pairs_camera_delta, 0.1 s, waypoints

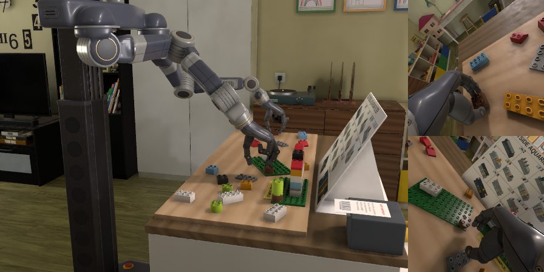R 174 78 1277, 1 96 27, 99 -4 11, 44, tips 16 17 124, 24 76 125, 6 76 125, -10 41 61, -22 39 57. L 320 -27 1831, 0 97 24, -100 -2 7, 29, tips 15 -23 124, 24 -68 125, 6 -67 125, -10 -40 66, -22 -39 59. Base. Camera 456, -1 -97 -24

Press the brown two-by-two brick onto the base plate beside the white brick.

R: position x=-50 y=+10 z=-39 rotation rx=-0.1 ry=-11.9 rz=-3.3 grip=+1 thumb thumb_x=+0 thumb_y=+1 thumb_z=+0 index index_x=+1 index_y=+0 index_z=+0 middle middle_x=+0 middle_y=+0 middle_z=+0 ring ring_x=+0 ring_y=+0 ring_z=+3 little little_x=+1 little_y=+0 little_z=+1 | L: position x=+0 y=-12 z=-34 rotation rx=+0.0 ry=+0.2 rz=-0.7 grip=-16 thumb thumb_x=+1 thumb_y=-13 thumb_z=-3 index index_x=-1 index_y=+6 index_z=-1 middle middle_x=+0 middle_y=+8 middle_z=-2 ring ring_x=+0 ring_y=+0 ring_z=-4 little little_x=+1 little_y=-1 little_z=-4 | base forward=+0 left=+0 turn_left=+0.0
